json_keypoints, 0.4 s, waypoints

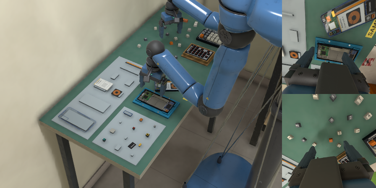R 589 -235 967, 0 0 -100, -50 -87 0, 94. L 431 147 953, 3 1 -100, -100 -7 -3, 94. Base. Camera -253 1144 2128, 42 -57 -71, -80 -60 0
{"right": {"points": [589.7, -235.1, 1086.8, 617.9, -185.5, 966.8, 560.9, -284.2, 966.8]}, "left": {"points": [426.8, 145.7, 1072.7, 374.0, 143.0, 950.9, 487.6, 151.3, 954.7]}, "base": [0.0, 0.0, 0.000]}

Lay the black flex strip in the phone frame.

{"right": {"points": [589.9, -235.1, 1086.7, 618.0, -185.5, 966.8, 561.0, -284.2, 966.7]}, "left": {"points": [429.8, 145.9, 1072.3, 388.6, 139.0, 951.6, 475.3, 153.8, 953.2]}, "base": [-0.1, 0.0, 0.000]}
